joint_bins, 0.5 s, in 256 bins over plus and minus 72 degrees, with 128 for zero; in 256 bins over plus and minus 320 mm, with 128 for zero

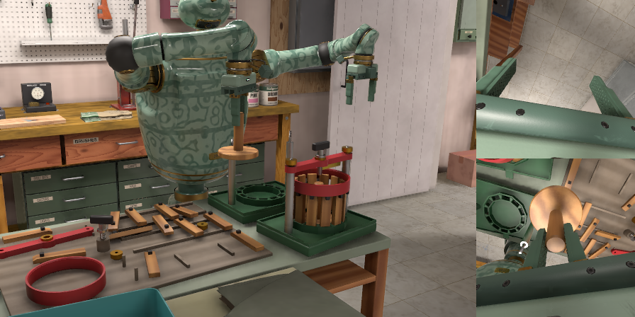R joints 116 38 -92 99 -115 119 -3, 485 -177 311, 1 0 -100, 40 -92 0, 25. L joints 129 79 -105 107 148 -130 76, 407 433 301, 0 0 -100, 0 100 0, 110. Torso joints 319. Base. Camera 1511 -1031 570, -74 62 -26, 64 77 1

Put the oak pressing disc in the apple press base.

136 102 141 128 136 137 153 3 128 128 128 128 128 128 128 255 128 128 128 128
